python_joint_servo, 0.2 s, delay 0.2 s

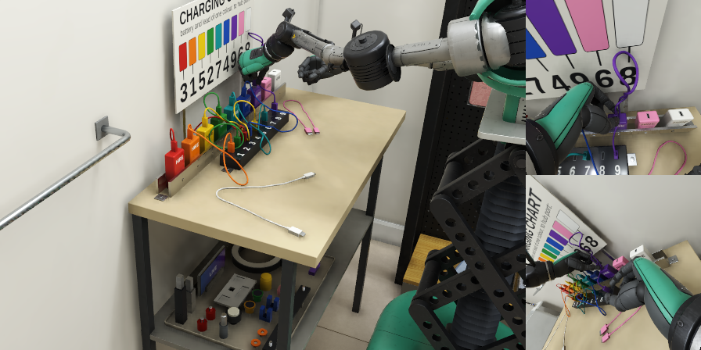R joints 18 29 -7 73 108 -50 3, 564 -199 112, 7 98 -17, 99 -9 -10, 7, tips 15 31 124, 15 63 126, 6 44 74, -10 40 66, -21 39 60. L joints 70 -1 -73 45 35 -46 81, 681 -95 116, 13 -46 -88, -96 -27 0, 0, tips 10 -36 124, 16 -56 126, 6 -45 63, -10 -43 56, -22 -42 50. Torso joints 309. Base. Camera 28 1398 744, 33 -80 -50, -92 -40 4
right.servo_j([0.313, 0.503, -0.128, 1.278, 1.892, -0.877, 0.048])
right.gripper.move(0.007)
right.move_thumb(0.015, 0.031, 0.124)
right.move_index(0.015, 0.063, 0.126)
right.move_middle(0.006, 0.044, 0.074)
right.move_ring(-0.010, 0.040, 0.066)
right.move_little(-0.021, 0.039, 0.060)
left.servo_j([1.226, -0.020, -1.280, 0.786, 0.614, -0.803, 1.419])
left.gripper.move(0.000)
left.move_thumb(0.010, -0.036, 0.124)
left.move_index(0.016, -0.056, 0.126)
left.move_middle(0.006, -0.045, 0.063)
left.move_ring(-0.010, -0.043, 0.056)
left.move_little(-0.022, -0.042, 0.050)
torso.move(0.309)
base.move(0.000, 0.000, 0.000)

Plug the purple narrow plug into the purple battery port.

right.servo_j([0.316, 0.502, -0.128, 1.273, 1.892, -0.878, 0.047])
right.move_index(0.015, 0.063, 0.125)
left.servo_j([1.221, -0.027, -1.280, 0.766, 0.612, -0.789, 1.414])
left.move_thumb(0.019, -0.068, 0.109)
left.move_index(0.023, -0.025, 0.109)
left.move_ring(-0.011, -0.043, 0.055)
